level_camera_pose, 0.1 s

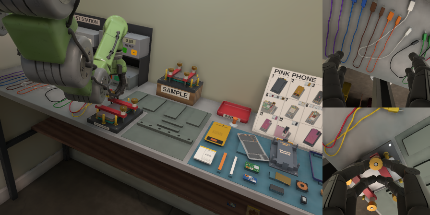R -146 416 872, 0 100 0, 82 0 58, 21, tips 18 -19 147, 18 18 146, -18 6 143, -18 -6 143. L -529 352 1074, 0 100 0, 100 0 -5, 126, tips 18 74 147, 18 -74 147, -18 -74 147, -18 74 147. Base. Camera 498, 5 46 88, 99 -11 0
R464604468500600500582500558021t500500500i500500500m500500500r500500500 L368588518500600500600500495126t500500500i500500500m500500500r500500500 B500500500

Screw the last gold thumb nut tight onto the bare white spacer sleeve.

R464604468500600500577500564022t500499500i500501500m500501500r500499500
